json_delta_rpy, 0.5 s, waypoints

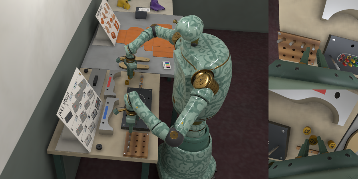R 393 -316 57, 0 0 -100, 32 -95 0, 28. L 452 215 70, 1 0 -100, -21 -98 0, 24. Base. Camera 632 1392 1262, -13 -78 -61, -99 13 4

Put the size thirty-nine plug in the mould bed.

{"right": {"position": {"x": 6.3, "y": 163.7, "z": 14.5}, "rotation": {"roll": 0.1, "pitch": 0.1, "yaw": 7.3}, "grip": 0.00}, "left": {"position": {"x": 0.3, "y": 0.3, "z": -0.3}, "rotation": {"roll": 0.0, "pitch": 0.1, "yaw": 0.0}}, "base": {"forward": 0.2, "left": -0.1, "turn_left": 0.0}}
